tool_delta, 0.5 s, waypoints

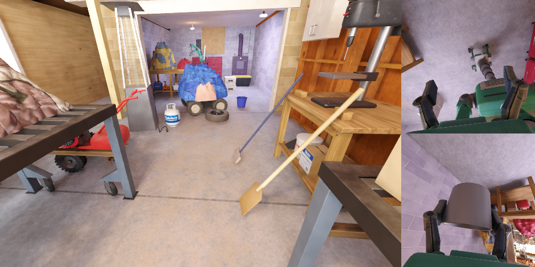R -459 49 8121, -51 77 -39, 60 -1 -80, 80. L -390 -127 7729, 0 100 0, 5 0 100, 116. Base. Camera 1344, -1 43 90, 100 2 0

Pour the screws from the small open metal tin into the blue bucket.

R500501499502500500490 L499499500500500500500 B470660682
